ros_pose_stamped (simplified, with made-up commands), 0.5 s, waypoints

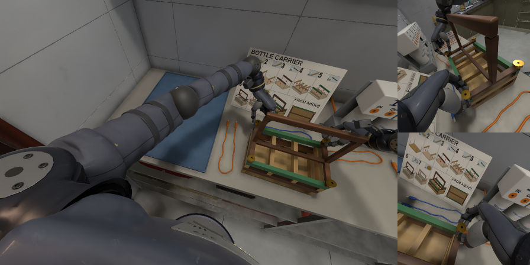R 612 -297 137, 0 27 -96, 100 1 0, 19, tips 15 29 124, 24 63 125, 7 63 125, -10 43 56, -22 42 51. L 594 -30 138, -28 1 -96, 3 100 0, 19, tips 15 -30 124, 24 -64 125, 6 -64 125, -10 -42 56, -22 -42 51. Base. Head 25 55. Camera 116 29 642, 52 24 -82, 42 -91 0
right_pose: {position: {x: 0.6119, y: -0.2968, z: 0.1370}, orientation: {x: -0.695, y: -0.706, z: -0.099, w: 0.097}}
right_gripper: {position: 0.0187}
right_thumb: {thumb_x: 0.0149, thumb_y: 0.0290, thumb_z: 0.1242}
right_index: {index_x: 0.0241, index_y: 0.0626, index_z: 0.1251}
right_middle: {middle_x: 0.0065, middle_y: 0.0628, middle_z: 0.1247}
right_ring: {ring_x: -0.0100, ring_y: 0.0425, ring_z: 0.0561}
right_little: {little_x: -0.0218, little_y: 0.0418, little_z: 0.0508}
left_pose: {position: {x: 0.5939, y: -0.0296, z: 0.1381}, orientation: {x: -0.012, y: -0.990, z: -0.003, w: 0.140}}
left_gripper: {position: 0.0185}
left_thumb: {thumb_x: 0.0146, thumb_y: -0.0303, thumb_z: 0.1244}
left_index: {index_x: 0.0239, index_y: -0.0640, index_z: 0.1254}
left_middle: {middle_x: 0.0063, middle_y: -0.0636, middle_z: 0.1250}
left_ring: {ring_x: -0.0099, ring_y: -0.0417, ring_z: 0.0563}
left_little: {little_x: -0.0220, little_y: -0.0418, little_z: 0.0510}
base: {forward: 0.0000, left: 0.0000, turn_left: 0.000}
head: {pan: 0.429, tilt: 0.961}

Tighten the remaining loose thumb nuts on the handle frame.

right_pose: {position: {x: 0.6130, y: -0.2963, z: 0.1374}, orientation: {x: -0.632, y: -0.762, z: -0.090, w: 0.105}}
right_gripper: {position: 0.0266}
right_thumb: {thumb_x: 0.0147, thumb_y: 0.0244, thumb_z: 0.1244}
right_index: {index_x: 0.0240, index_y: 0.0668, index_z: 0.1253}
right_middle: {middle_x: 0.0066, middle_y: 0.0670, middle_z: 0.1249}
right_ring: {ring_x: -0.0100, ring_y: 0.0416, ring_z: 0.0569}
right_little: {little_x: -0.0219, little_y: 0.0410, little_z: 0.0516}
left_pose: {position: {x: 0.5927, y: -0.0295, z: 0.1379}, orientation: {x: 0.076, y: -0.987, z: 0.009, w: 0.140}}
left_gripper: {position: 0.0256}
left_thumb: {thumb_x: 0.0143, thumb_y: -0.0264, thumb_z: 0.1243}
left_index: {index_x: 0.0237, index_y: -0.0682, index_z: 0.1253}
left_middle: {middle_x: 0.0063, middle_y: -0.0678, middle_z: 0.1246}
left_ring: {ring_x: -0.0098, ring_y: -0.0409, ring_z: 0.0571}
left_little: {little_x: -0.0214, little_y: -0.0413, little_z: 0.0513}
head: {pan: 0.431, tilt: 0.959}
